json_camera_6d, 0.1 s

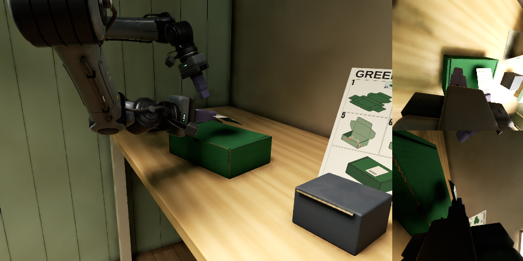R 36 -41 802, 76 -4 65, 10 -98 -19, 0. L 27 -116 972, 38 92 10, 54 -13 -83, 0. Base. Camera 322, 0 -96 -28
{"right": {"position": [0.036, -0.041, 0.802], "rotation": [-0.646, -0.207, 0.735, 0.102, -0.977, -0.186], "gripper": 0.000}, "left": {"position": [0.027, -0.116, 0.972], "rotation": [0.745, -0.375, 0.551, 0.545, -0.134, -0.828], "gripper": 0.000}, "base": [0.000, 0.000, 0.000]}

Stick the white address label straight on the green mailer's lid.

{"right": {"position": [0.031, -0.045, 0.820], "rotation": [-0.645, -0.207, 0.736, 0.105, -0.977, -0.183], "gripper": 0.000}, "left": {"position": [0.027, -0.116, 0.972], "rotation": [0.745, -0.375, 0.551, 0.545, -0.134, -0.828], "gripper": 0.000}, "base": [0.000, 0.000, 0.000]}
